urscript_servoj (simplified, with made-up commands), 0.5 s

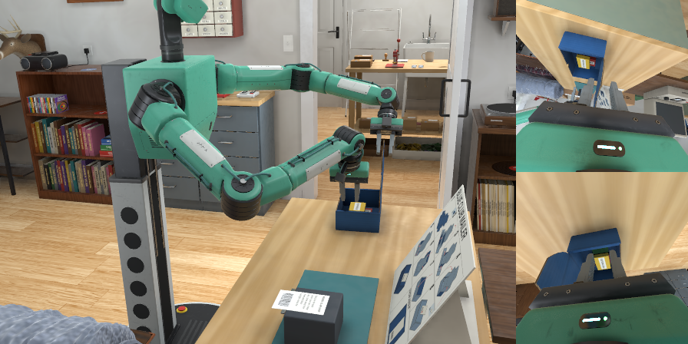R joints 57 31 -57 92 73 -88 -37, 633 -116 956, 2 33 -94, -100 6 0, 30. L joints 85 35 -95 61 132 -69 -77, 739 181 1015, -6 -66 -75, 100 -5 -3, 30. Torso joints 699. Base. Camera 685 -1646 1563, -20 92 -32, 98 20 -4
right: servoj([0.9998, 0.5474, -0.9962, 1.5971, 1.2809, -1.5340, -0.6477])
right: rq_move(186)
left: servoj([1.4905, 0.6090, -1.6650, 1.0626, 2.3074, -1.2055, -1.3471])
left: rq_move(185)
set_torso([0.699])
set_base([0.000, 0.000, 0.0000])

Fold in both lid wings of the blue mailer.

right: servoj([1.0023, 0.5777, -0.7663, 1.3006, 1.5893, -1.4544, -1.0156])
left: servoj([1.4894, 0.6076, -1.6646, 1.0584, 2.3082, -1.2071, -1.3493])
